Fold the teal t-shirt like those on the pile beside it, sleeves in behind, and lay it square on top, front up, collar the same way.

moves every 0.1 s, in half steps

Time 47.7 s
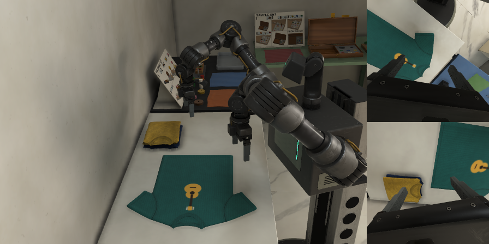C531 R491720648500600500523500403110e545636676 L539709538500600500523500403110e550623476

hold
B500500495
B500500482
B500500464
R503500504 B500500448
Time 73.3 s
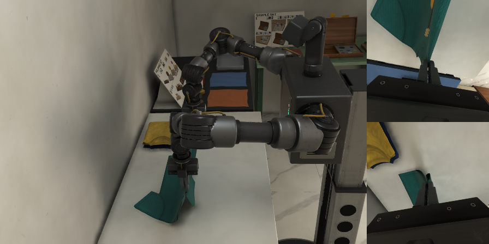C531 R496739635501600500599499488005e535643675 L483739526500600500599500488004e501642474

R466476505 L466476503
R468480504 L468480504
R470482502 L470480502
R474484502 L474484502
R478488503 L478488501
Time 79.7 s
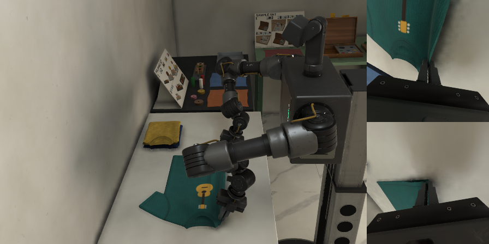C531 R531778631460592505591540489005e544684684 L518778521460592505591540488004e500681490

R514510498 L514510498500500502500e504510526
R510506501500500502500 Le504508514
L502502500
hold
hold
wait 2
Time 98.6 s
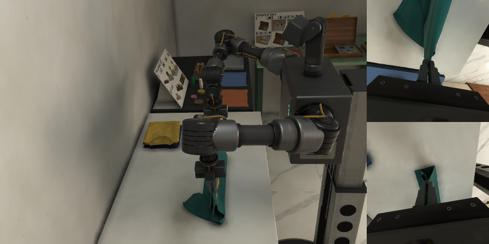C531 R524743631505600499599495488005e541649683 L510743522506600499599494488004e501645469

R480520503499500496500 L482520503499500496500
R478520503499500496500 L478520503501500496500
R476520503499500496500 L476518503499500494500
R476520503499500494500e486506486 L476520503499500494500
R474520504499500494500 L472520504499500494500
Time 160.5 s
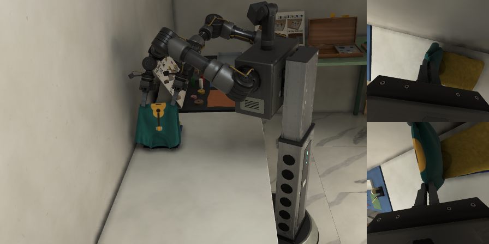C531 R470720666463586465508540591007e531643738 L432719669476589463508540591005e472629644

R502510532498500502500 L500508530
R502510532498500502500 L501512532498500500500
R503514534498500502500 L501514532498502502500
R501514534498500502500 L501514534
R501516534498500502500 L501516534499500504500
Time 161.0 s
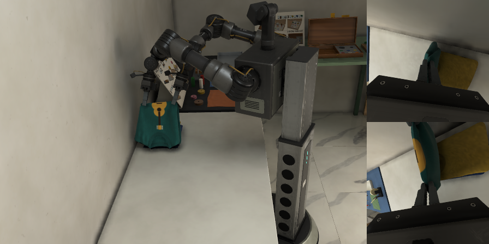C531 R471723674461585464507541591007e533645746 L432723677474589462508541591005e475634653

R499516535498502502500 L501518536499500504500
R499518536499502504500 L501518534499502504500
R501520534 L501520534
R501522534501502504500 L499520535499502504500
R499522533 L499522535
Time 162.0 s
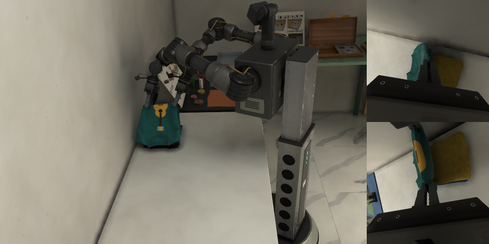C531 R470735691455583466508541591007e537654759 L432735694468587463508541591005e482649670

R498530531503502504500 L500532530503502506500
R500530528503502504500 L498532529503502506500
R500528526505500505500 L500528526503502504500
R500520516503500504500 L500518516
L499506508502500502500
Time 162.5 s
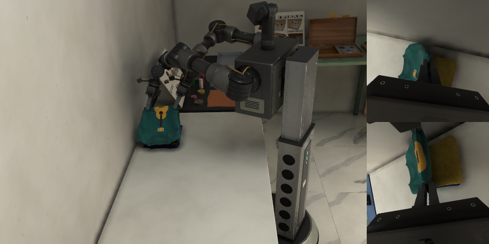C531 R470741697452582469507539592007e539659763 L432741700465587465508540591005e485657674

R500500500 L500500500
hold
hold
hold
hold
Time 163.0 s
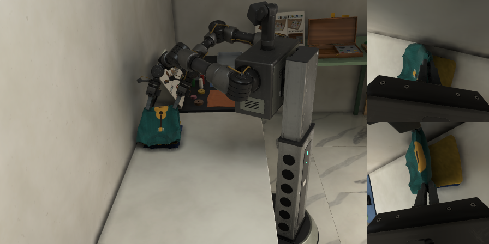C531 R470741697452582469507539592007e539659763 L432741700465587466508539592005e485657674

hold
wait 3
R501504504502500500500 L499504504500500502500
R501508508 L499508508
R502512512504502501500 L500512512503500504500
R500514514505502503500 L498512514505500503500
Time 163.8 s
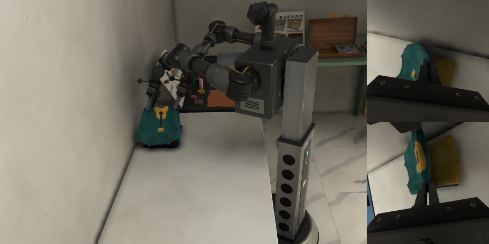C531 R470742698452583470508538592007e539659764 L432743701464587466507539592005e486659675

R500516516505502503500 L498516516506502503500
R500518516505502505500 L498518516506502503500e496520501
R501520518507502505500 L501520518505502503500e496522499
R499522520506502503500 L499522518505500505500e501528504
R499524520506502503500 L499524520507502505500e500528502
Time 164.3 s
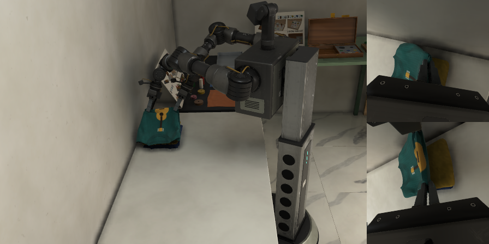C531 R470747703449582475508533594007e539662765 L432747706461587471508534594005e485663676

R499526520506500503500e503512504 L499526520506502503500e503528506
R501526520506500503500e501512504 L499526520506502503500
R499524522505502503500e501506504 L499526520506500503500
R503532520504500501500e500518502 L503534520506500503500e507540507
R499528520506500503500e503514504 L501528520506500501500
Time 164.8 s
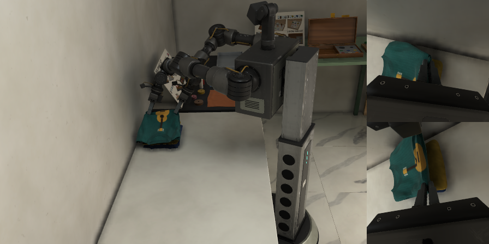C531 R470754708447582479508529595007e539665766 L432754711458588476508529595005e487671677

R501530518e501522504 L501530518506500501500
R502528516504500501500 L499528518
R502528516504500501500 L500530516504500501500
R502526516506500501500 L500528516504500501500
R502526514 L500526514504500501500
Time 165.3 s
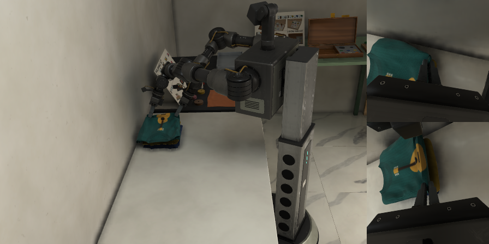C531 R470761712446582483508525596007e540670766 L432762715458588480508526596005e490680680

R502524512504500499500 L500526512504500501500
R500522512 L500522512
R501520510502502502500 L501520510504500501500
R501518508502500502500 L501516508
R501514504502500500500 L503514506e513522504
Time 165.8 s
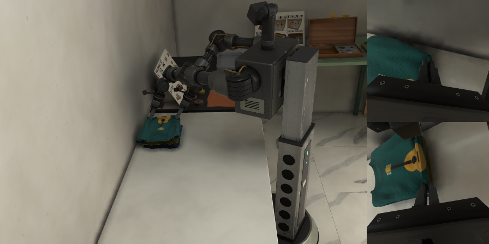C531 R470767715445582485508523597007e540674767 L432767718457589482507523597005e494686681

R500508502 L503510504
L500506502
hold
hold
R500504502
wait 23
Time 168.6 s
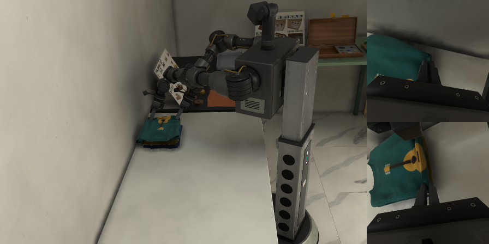C531 R470767715445582485508523597007e540674767 L432768718457589482507523597005e496688682

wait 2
R500502502502500500509 L501502504501502496511
R501500504502500500521 L501500506501502496523e492486497
R501498506504498499500 L499498508504500497500e492486497
R501494508506500499530 L497494508504498499517
R501488508506500499500 L497490510506500499500
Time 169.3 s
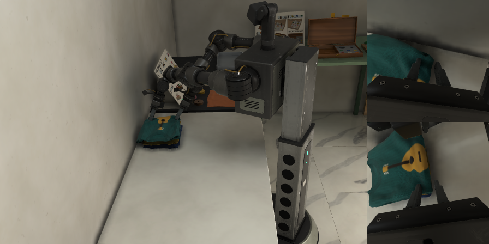C531 R470767716446583486508521597032e540673767 L432767719459590484508522597035e495687682

R501486510506500499511 L502488512508500499510
R504484512508500499500 L502484512508500499500
R504482512508500499504 L504482512508500499504
R503472510508500499500 L503472510508500501500
R505466509508500499500 L505464507510500501500
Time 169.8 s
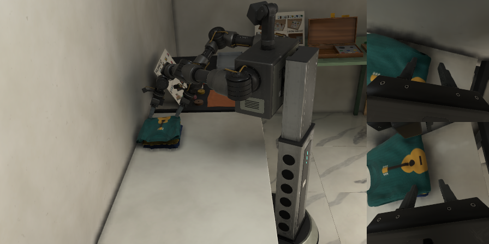C531 R471762719446584492508515599054e539668766 L433763722459591490508515599054e489679679

R510464503508500499500 L508462503
R512468500506502499504 L514466496504502499503
R514466498 L519464491504504499500
R518462501502504500500e503460495 L520460485504504499503e458450459
R524458499504504499500 L519456479504504501500e462454459
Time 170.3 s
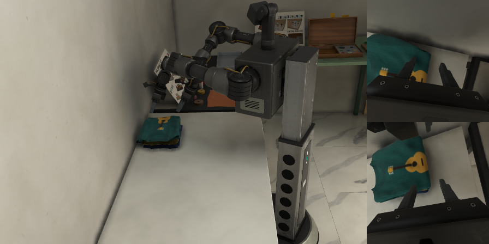C531 R474753720447585496510510599058e540659766 L436753721459591495510510599060e480666671

R528456496504504499506 L519456475504504501504
R532456496502504502500 L514454468504504501500
R536456497498502502504 L511456462504502499504
R542458496496502503500 L510460458504500499500
R546458498494500503504 L509462452504500499504
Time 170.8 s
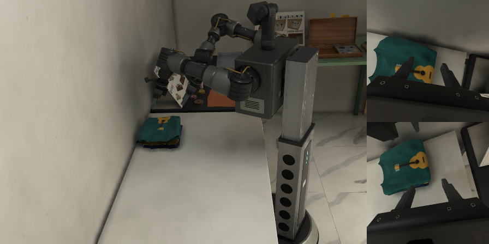C531 R483742719445584498512510599068e543649767 L440742713457590500513506599068e471655658

R548460493494500503500 L511464446504500499500e471460439
R550464493496500503503 L510464442506500499503e477450441
R551468493496500503500 L508468442e484448442
R551472493496500503503 L506474441504500499503
R548476495496500503500 L506480445
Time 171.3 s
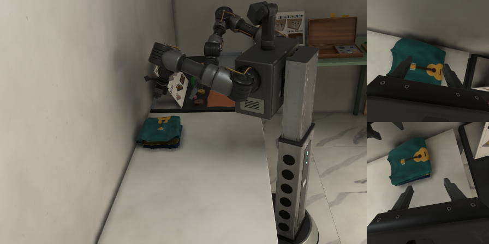C531 R495733717443582495512514598078e549642771 L442734699457590504513502599078e465644643

R544480494496500503500 L505484449504500499500
R538484495 L502488453
R532488496498500500500 L500492460502498500500
R520494497498500500500 L501494476
R508498501498500500503 L501498492500500500503
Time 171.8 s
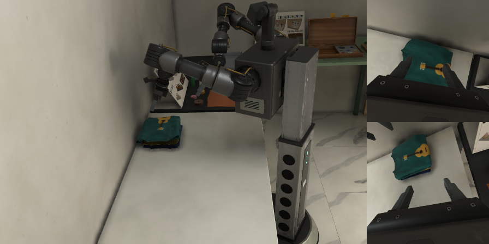C531 R504730716442581493512517598078e552637772 L442731688457590506512499599078e462641632

R500502502500500500500
hold
hold
hold
hold
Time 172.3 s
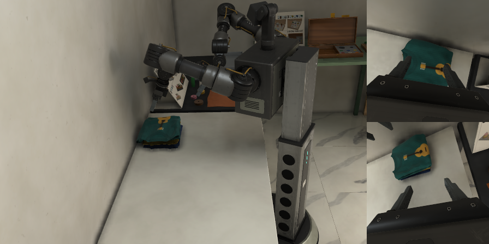C531 R504730716442581493512517598081e551638772 L442731688457590506513500599081e462641632

hold
L494510499500500500497
L485518494
L476528489
L474532489500500500491
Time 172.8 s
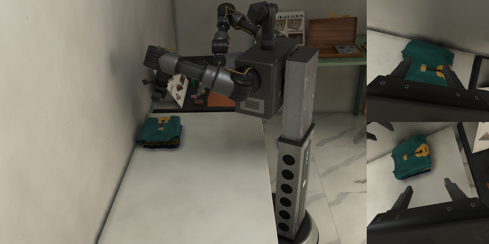C531 R504730716442581493512517598081e551638772 L440734688457590506513500599078e460643631

L474540489
L472544490500500500494
L472550488
L472552488500500500493
L476556489
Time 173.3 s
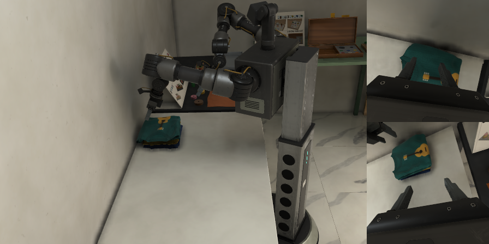C531 R504730716442581493512517598081e551638772 L433746685458591505512500599056e458652629

L479554491500500500497e494532503
L483554492
L487550496
L491548495
L491544495502500500497
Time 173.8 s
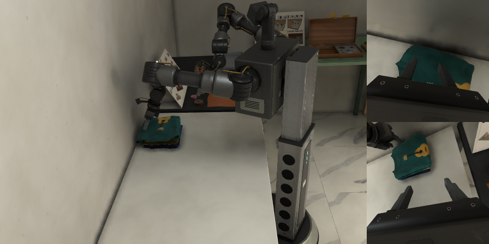C531 R504730716442581493512517598081e551638772 L428759683458591505512500599053e456661630

L493538495
L495530497e496530499
L498518498e497520496
L500506500e498510502
Le500500500
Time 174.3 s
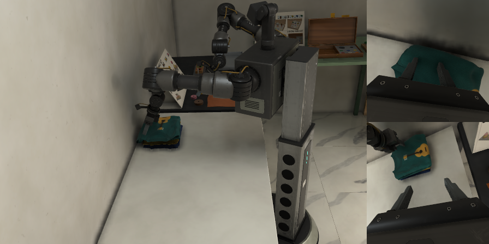C531 R504730716442581493512517598081e551638772 L427766682458591505512500599050e456666629

hold
hold
L500502500
L502504500
L502504498498498500500
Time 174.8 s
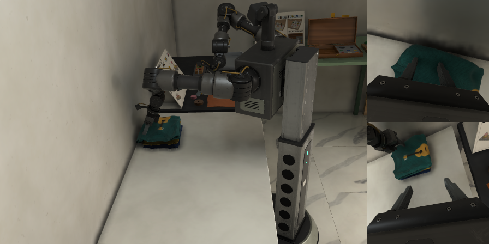C531 R504730716442581493512517598081e552638772 L427766682458591506512500599050e456667629

L502504500
L500504500500500500500
hold
L500502498
hold
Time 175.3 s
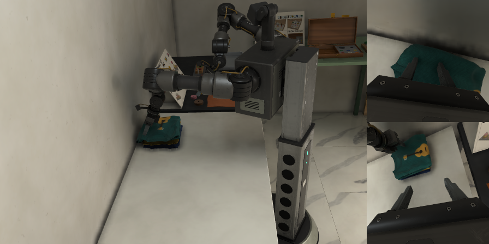C531 R504730716442581493512517598081e552638772 L427767682458591505512500599050e456667630

L500504500
hold
L500504500
hold
L500502500
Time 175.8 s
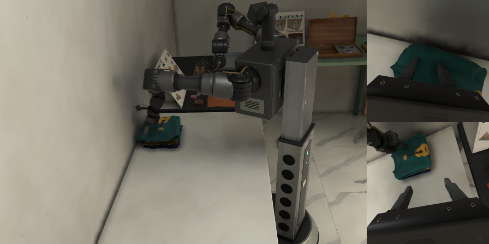C531 R504730716442581493512517598081e552638772 L427768682458591505512500599050e456668630

hold
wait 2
L500502500
L500506500
hold
hold
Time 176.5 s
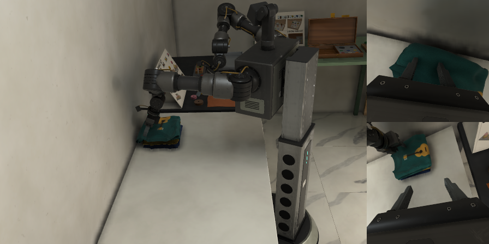C531 R504730716442581493512517598081e552638772 L427768682458591505512500599050e456669630

hold
hold
hold
L500502500
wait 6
L502502500
L504502499
L506502499
L508502499
L510502499
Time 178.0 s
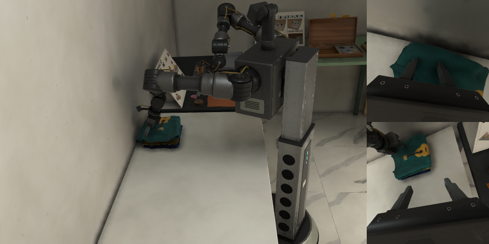C531 R504730716442581493512517598081e552638772 L429769682458591505512500599050e456669630

L512502498
L512502498
L512502498
L510502499
L510502499
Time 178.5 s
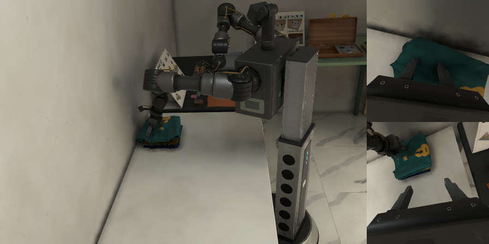C531 R504730716442581493512517598081e552638772 L431769682458591505512500599050e456669630

L510500499
L508502499
hold
L502502500
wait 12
L500498500
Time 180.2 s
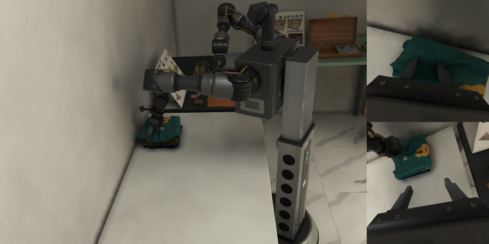C531 R504730716442581493512517598081e552638772 L432769682458591505512500599050e456669630

L500488500
L500476500
L500464500
L502458500500500500510
L504450501
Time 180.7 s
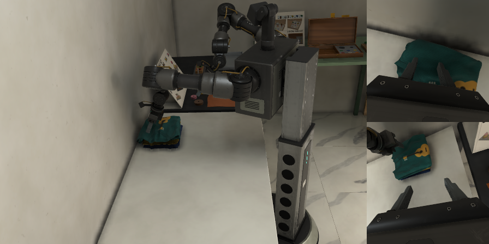C531 R504730716442581493512517598081e552638772 L433761682458591505512500599050e456664629

L505446503500500502521
L509442507501500504500
L513440508499500504517
L518436512499500504500e512448510
L520434511501500504509
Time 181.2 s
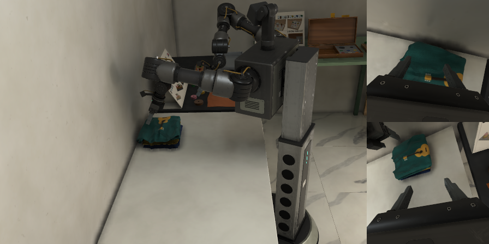C531 R504730716442581493512517598081e552638772 L436746684455589505512500599089e457654629

L521436509
L521440507500500502508
L521444507498500502500
L519446509499500504506e520448513
L521452509e520450513
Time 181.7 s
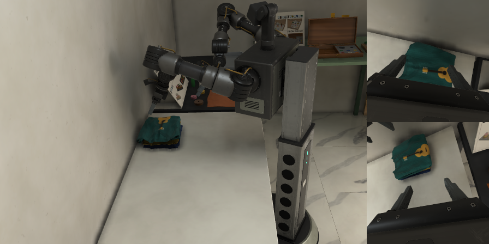C531 R504730716442581493512517598081e551638772 L441732686453588506512500599105e461643631

L519456507500500502505e521450509
L517464506
L512470502
L508484501
hold
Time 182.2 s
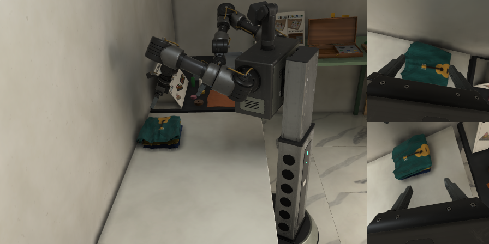C531 R504730716442581493512517598081e551638772 L444724687452588506512500599110e464634632

hold
hold
hold
R504496501500500500503 L511496492
R506494503500500500507 L524492483e510478497
R506490503 L537488475e513468494
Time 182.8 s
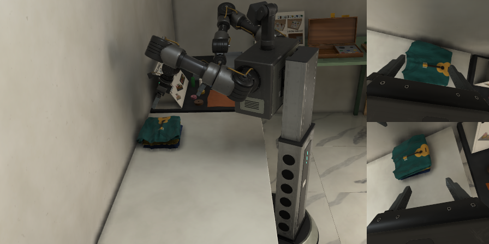C531 R505729716442581493512517598088e552637772 L447724685452588506512500599110e465633632

R509488505500500500505 L544486470e513470492
R509486505 L550486467e519460493
R511486507500502500505 L553486462500500498500e523456495
R511486507 L557484460e521458493
R511486509500500500506 L561484459e517468492
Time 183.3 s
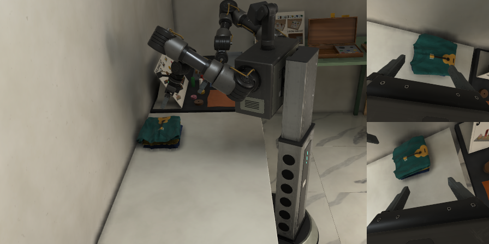C531 R507726718442581494512517598103e555634773 L460720675453588506512500599110e469623630

R511486507 L559484459500500498500e517470494
R511486507498500502504 L557486462
R509486507 L552486464
R507488507e512484502 L548488467500498498500e527466502
R507490505e510482499 L539490472e529466502
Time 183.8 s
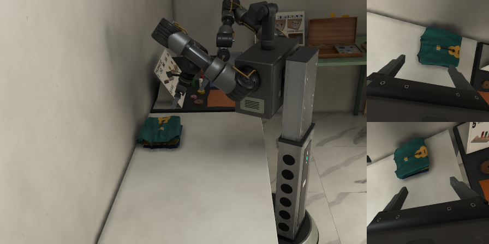C531 R509723720441580493512518598108e558631775 L473717666453588506512499599110e475615629

R506492503e508488499 L531492477498500498500
Re504496501 L518496487
L507498495500500498500
hold
hold
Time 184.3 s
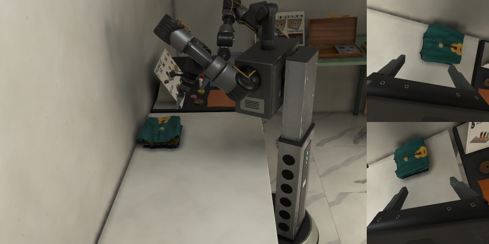C531 R510722720441580493512518598108e560629775 L476716664454589506512500599110e478612629

hold
hold
hold
hold
hold
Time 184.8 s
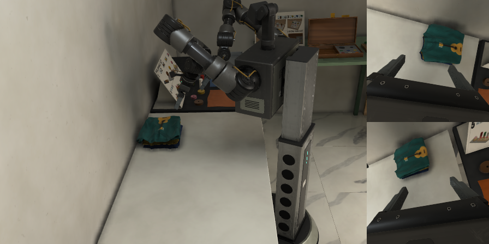C531 R510722720441580493512518598108e560629775 L476716664454589506512500599110e477612629

hold
hold
hold
hold
hold
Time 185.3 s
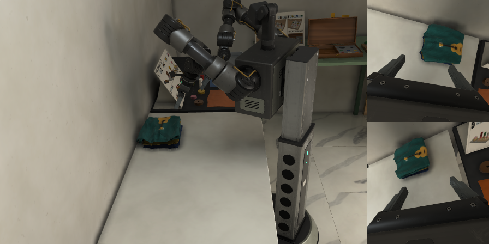C531 R510722720441580493512518598108e560629775 L476716664454589506512500599110e477612629

done
